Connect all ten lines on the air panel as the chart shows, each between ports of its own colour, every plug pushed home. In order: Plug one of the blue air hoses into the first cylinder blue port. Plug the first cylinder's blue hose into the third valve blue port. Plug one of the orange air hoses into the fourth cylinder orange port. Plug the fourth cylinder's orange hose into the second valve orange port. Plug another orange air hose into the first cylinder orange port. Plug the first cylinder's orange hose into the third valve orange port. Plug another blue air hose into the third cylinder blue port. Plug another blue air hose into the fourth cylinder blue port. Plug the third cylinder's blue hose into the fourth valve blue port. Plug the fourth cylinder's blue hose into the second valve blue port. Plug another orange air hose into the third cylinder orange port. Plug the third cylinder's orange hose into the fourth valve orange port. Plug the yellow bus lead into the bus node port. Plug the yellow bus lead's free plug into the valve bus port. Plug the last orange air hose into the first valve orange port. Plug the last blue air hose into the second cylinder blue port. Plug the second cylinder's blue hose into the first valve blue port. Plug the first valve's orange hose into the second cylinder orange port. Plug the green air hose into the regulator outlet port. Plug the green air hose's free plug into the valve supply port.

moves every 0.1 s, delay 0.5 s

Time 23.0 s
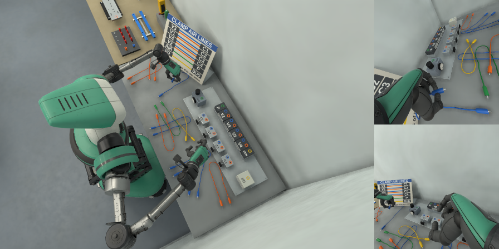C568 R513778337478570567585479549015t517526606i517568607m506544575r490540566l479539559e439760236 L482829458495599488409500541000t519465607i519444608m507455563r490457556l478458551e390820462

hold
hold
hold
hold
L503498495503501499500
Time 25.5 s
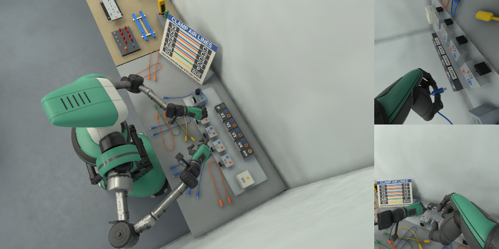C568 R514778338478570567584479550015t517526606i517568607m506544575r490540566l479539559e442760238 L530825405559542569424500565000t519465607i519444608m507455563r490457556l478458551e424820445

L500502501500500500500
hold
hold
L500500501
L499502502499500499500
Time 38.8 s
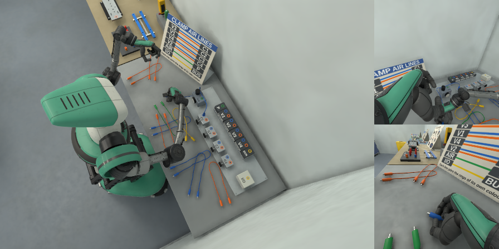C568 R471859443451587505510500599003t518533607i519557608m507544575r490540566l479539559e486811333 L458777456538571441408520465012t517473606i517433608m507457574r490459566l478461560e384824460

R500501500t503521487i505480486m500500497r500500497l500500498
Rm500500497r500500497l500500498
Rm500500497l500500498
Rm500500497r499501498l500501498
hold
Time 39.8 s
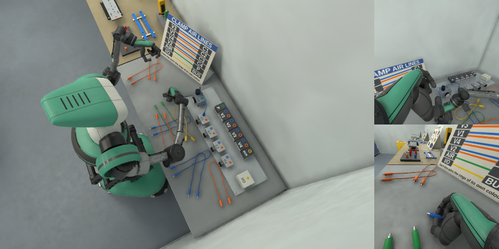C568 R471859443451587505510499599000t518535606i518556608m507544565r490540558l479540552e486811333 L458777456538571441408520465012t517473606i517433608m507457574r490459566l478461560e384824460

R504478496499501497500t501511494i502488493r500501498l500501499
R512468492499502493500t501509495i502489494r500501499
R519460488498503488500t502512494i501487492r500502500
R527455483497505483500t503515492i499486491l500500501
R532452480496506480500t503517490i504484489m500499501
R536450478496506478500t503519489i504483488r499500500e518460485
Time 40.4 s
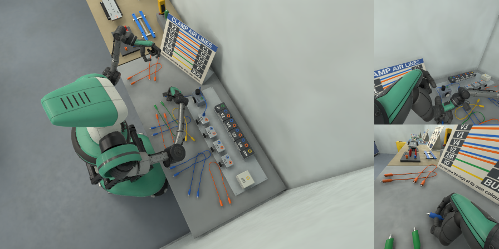C568 R472856443451587506511500599001t517535606i518556608m507545562r490542556l478542551e487810332 L458777457538571441408520465012t517473606i517433608m507457574r490459566l478461560e384824460

R537451477495506477500t504520487i505481486e515459486
R539456476494506477500t504521486i505480485e511463487
R542461475493507478500l501499500e508468487
R547470472493507478500e506473486
R550479470492506478500e504479484
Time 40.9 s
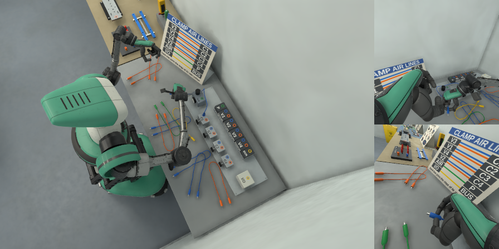C568 R484836436473596505518500598001t517535606i518556608m507546562r490544556l478543551e495798325 L458777457538571441408520465012t517473606i517433608m507457574r490459566l478461560e384824460

R552489469492506478500e503484483
R554495469492506478500e502488483
R555500468491506478500e501492484
R555501468490507478500t503519488i504481487e500494486
R556502468490507479500t503520487i504481486e500496488
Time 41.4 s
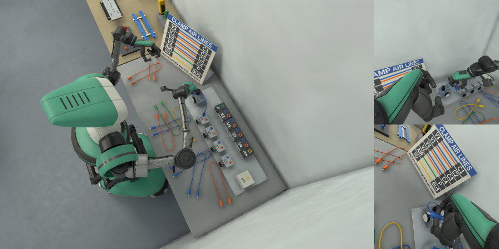C568 R506815422514599496530500595000t518535606i519556608m507545563r489543556l478542551e501780318 L458777457538571441408520465012t517473606i517433608m507457574r490459566l478461560e384824460

R556503468490507479500t503521486i505480485e500499490
R556503468489506479500e500500492
R554505469489506479500e500502496
R551511471489506480500e500506500
R546519473490505482500e500511503
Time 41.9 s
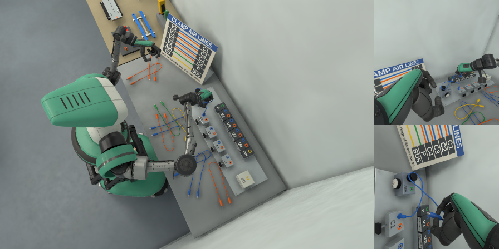C568 R536811405549584478541501591000t518535606i519556608m507545563r489543556l478542551e502774309 L458777457538571441408520465012t517473606i517433608m507457574r490459566l478461560e384824460

R538527478492504485500e499514505
R530531483494503489500
R520529488496502494500
R512525492
R506517496t503519488i504481487
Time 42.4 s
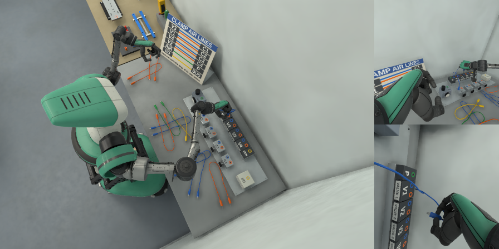C568 R566813388571556457552501586000t517535606i518556608m507545563r489543556l478542551e502774306 L458777456538571441408520465012t517473606i517433608m507457574r490459566l478461560e385824460

R504510497t502516491i503484490m500501499r500500499l500501499
Rt501512494i502488493m500501498
R500502500t501510495i502489494m500500499
hold
R500500500m500500501l501499501
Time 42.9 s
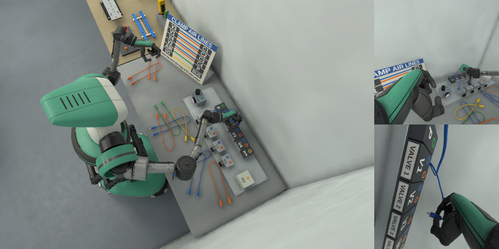C568 R580826379576539448556501583000t517535606i518556608m507545563r489543556l478542551e501781308 L458777457538571441408520465012t517473606i517433608m507457574r490459566l478461560e384824460

hold
R500499499500500499500
R500500500501503497500
R500502500502506496500
R500502500503507495500
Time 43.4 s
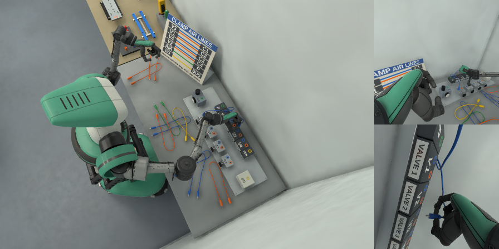C568 R581829378576539448556501583001t516534607i523555608m507545561r490543555l478543550e501783308 L458777456538571441408520465012t517473606i517433608m507457574r490459566l478461560e384824460

R500502499503507494500
R500502499503508494500
R499501500502508494500
R499501500502508495500
R500502499502508495500
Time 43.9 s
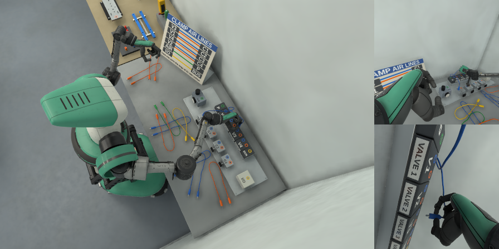C568 R582829378575537445560498580001t516534607i523555608m507546562r490543555l478542551e501784310 L458777456538571441408520465012t517473606i517433608m507457574r490459566l478461560e384824460

R501502499503507494500
R500502499503507494500
R499502500503508494500
R500502500502508495500
R500502500502507495500
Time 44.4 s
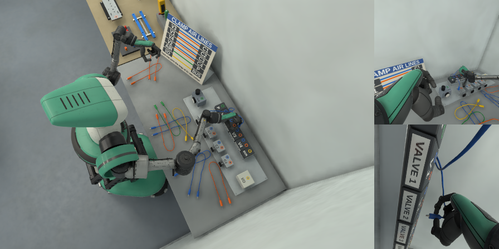C568 R581830377570533437569488571001t516534607i523555608m507546562r490543555l478542551e500787316 L458777456538571441408520465012t517473606i517433608m507457574r490459566l478461560e384824460

R500502500502507494500
R500502500503507495500
R500501500502506496500
R500501499
R500502500
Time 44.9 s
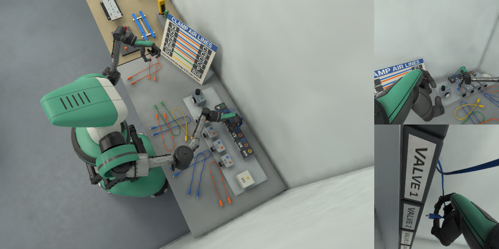C568 R581831376564530429577477560001t516534607i523555608m507546562r490543555l478542551e498791324 L458777456538571441408520465012t517473606i517433608m507457574r490459566l478461560e384824460

R500502500
R499502500
R500502500
R500502500
R500503500
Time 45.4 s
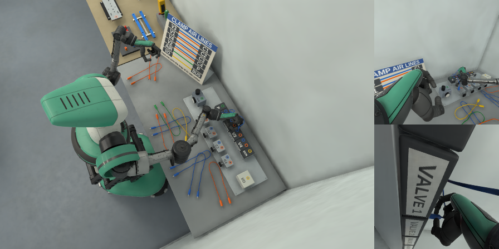C568 R581832376558528424581469551001t516534607i523555608m507546562r490543555l478542551e495794331 L458777457538571441408520465012t517473606i517433608m507457574r490459566l478461560e384824460

R500503499
R500504500
R499505500501500500500e500499502
R499507500502499501500t504514492i498487492
R501500500500500500500t505516491i499485490r500500501
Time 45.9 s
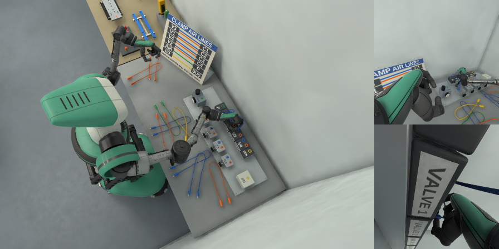C568 R581833376559528424580469551001t516534607i523555608m507546562r490543555l478542551e494795331 L458777457538571441408520465012t517473606i517433608m507457574r490459566l478461560e384824460

R501499499i500484490
Rt505517490
hold
hold
hold
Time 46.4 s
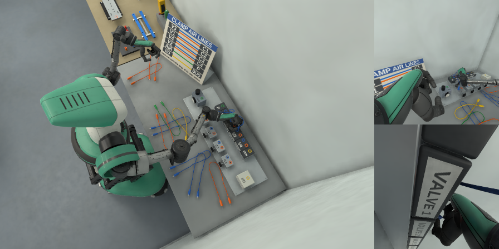C568 R581834376559528425580468551001t514535606i522556608m507546562r490543555l478542551e494794332 L458777457538571441408520465012t517473606i517433608m507457574r490459566l478461560e384824460

hold
R500498500
R500496500
R500492500499498502500
R499491500498496503500
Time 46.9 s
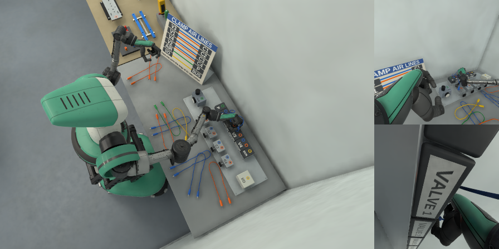C568 R581834376559528424580469551001t516535606i519556609m507546562r490543556l478542551e494794332 L458777456538571441408520465012t517473606i517433608m507457574r490459566l478461560e384824460

R499490500497492506500
R500491500496488509500
R500493500495484512500i504483489
R499496500494481514500t503520488i504481487
R499497500494482514500t504522486i505480485
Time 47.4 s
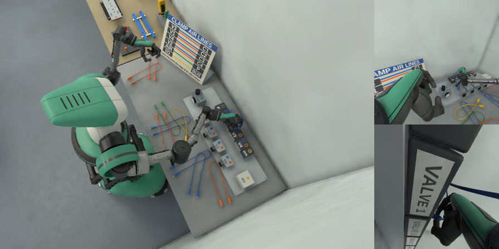C568 R581832376560528425580471553001t516535606i519556609m507546562r490543556l478542551e495793331 L458777457538571441408520465012t517473606i517433608m507457574r490459566l478461560e384824460

R499497501495485512500t504523485i505479484
R499498501496489508500
R500498501498493505500
Rt504521487i505480486r500500499
Rt503517490i503484489l500501499
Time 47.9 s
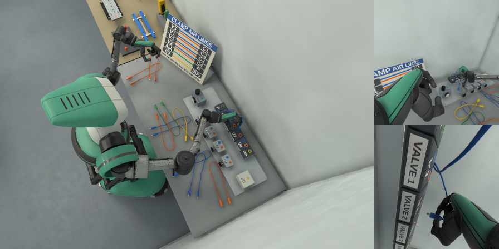C568 R581829377572534439567490574001t516535606i519556609m507546562r490543556l478542551e500787316 L458777456538571441408520465012t517473606i517433608m507457574r490459566l478461560e384824460

Rt503513494i503488493m500500499r500501498
Rt502511494i502489493r500501499
hold
Rt502512494m500500501r500500501
R500501499500504499500
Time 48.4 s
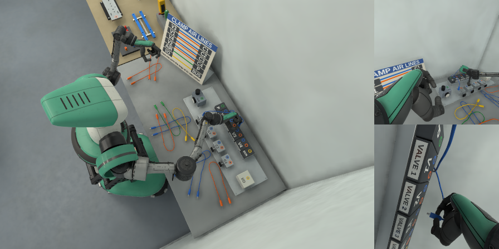C568 R581829378576539448556501583001t516535606i519556609m507546562r490543556l478542551e501783308 L458777456538571441408520465012t517473606i517433608m507457574r490459566l478461560e384824460

R500502499500507499500
R499503500500509499500
R499503500500509498500
R500502500500509498500
R500501500500509498500
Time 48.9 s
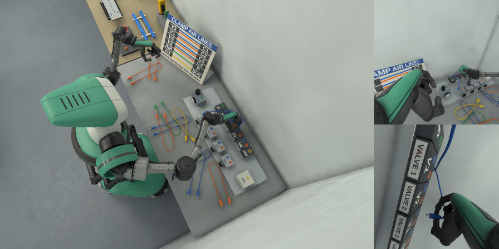C568 R581829378576539448557501582001t516534607i522555609m507546562r490544555l478543550e501783308 L458777456538571441408520465012t517473606i517433608m507457574r490459566l478461560e384824460

R500502500500509498500
R500503500500509498500t504512493l501499501
R500502500500509498500t503512494
R500502500500509498500
R500502499500509498500
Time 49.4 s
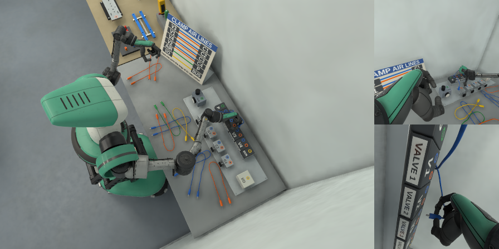C568 R581830377567538436569499572001t516534607i522555609m507546562r490544556l478543550e500786315 L458777456538571441408520465012t517473606i517433608m507457574r490459566l478461560e384824460

R500502499500509499500
R500502500500506499500
R499503500500503499500
hold
R500502500500501500500
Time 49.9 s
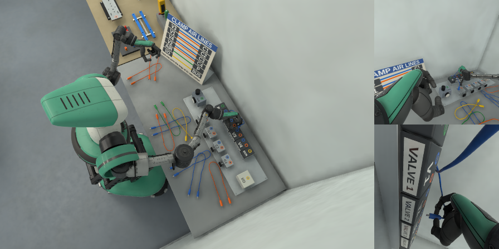C568 R581831376557536426580496560001t516534607i522555609m507546562r490544556l478542551e498788324 L458777457538571441408520465012t517473606i517433608m507457574r490459566l478461560e384824460

R500502500
R500503500
R500503500
R500504500
R500504500
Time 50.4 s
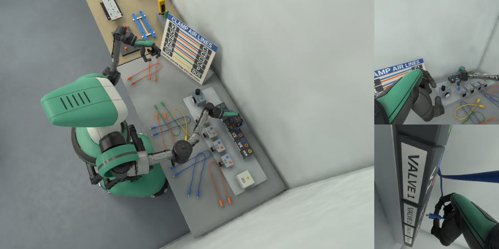C568 R581833376551535422584495553001t516534607i522555609m507546562r490544556l478542551e496790330 L458777457538571441408520465012t517473606i517433608m507457574r490459566l478461560e384824460

R500504500
R499506500t503513493i499488493
R499508500t504515491i499486491
R501499500t505518490i501483489
R501498500t506518489
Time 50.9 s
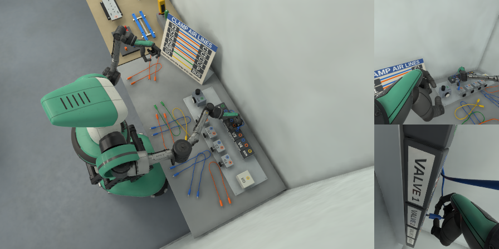C568 R581835376551535421585495553001t516534607i522555609m507546562r490544556l478542551e496791331 L458777456538571441408520465012t517473606i517433608m507457574r490459566l478461560e384824460

Ri503483488
hold
hold
hold
R500497499t504515492i503486491m500500499r500500499l500501499
